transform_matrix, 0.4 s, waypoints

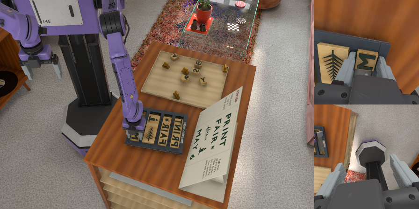R 489 -1 412, 0 0 -100, 0 -100 0, 94. L 545 306 37, 0 0 -100, -27 -96 0, 46. Base. Camera 1226 341 1156, -61 6 -79, 8 100 1
right matrix: 1.000 -0.001 0.001 0.489 -0.001 -1.000 0.000 -0.001 0.001 0.000 -1.000 0.412; gripper: 0.094
left matrix: 0.962 -0.273 0.003 0.545 -0.273 -0.962 0.001 0.306 0.002 -0.002 -1.000 0.037; gripper: 0.046
base: 0.000 0.000 0.000

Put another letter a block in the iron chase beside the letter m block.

right matrix: 1.000 -0.001 0.000 0.489 -0.001 -1.000 0.000 -0.001 0.000 0.000 -1.000 0.411
left matrix: 0.967 -0.255 -0.004 0.531 -0.255 -0.967 0.003 0.312 -0.005 -0.002 -1.000 0.075
